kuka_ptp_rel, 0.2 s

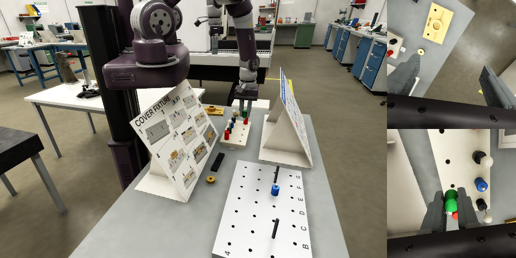R joints -31 42 47 72 0 18 -40, 390 10 110, 0 0 -100, -94 34 0, 21. L joints 33 6 19 130 -1 26 -32, 277 333 333, -1 0 -100, -1 100 0, 94. Torso joints 924. Base. Camera 174 -839 521, -2 87 -49, 100 0 -4

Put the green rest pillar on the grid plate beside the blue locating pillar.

R: PTP_REL {A1 3.78, A2 -7.84, A3 3.44, A4 7.85, A5 0.00, A6 -3.43, A7 -3.78}
R: GRIP(0.3)
L: PTP_REL {A1 -0.03, A2 0.08, A3 -0.01, A4 -0.09, A5 -0.01, A6 0.04, A7 0.04}
